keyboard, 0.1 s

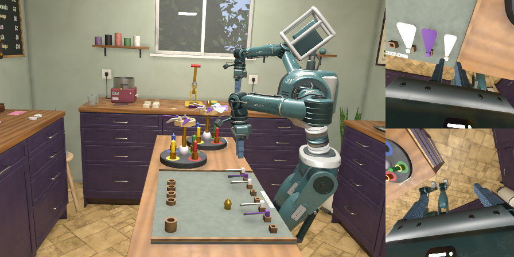R 270 228 1863, 0 100 0, 24 0 97, 110. L 199 390 1188, 9 100 1, -5 0 100, 27. Base. Camera 1368, 1 24 97, 100 -4 0

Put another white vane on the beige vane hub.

L> d2 f8 s1
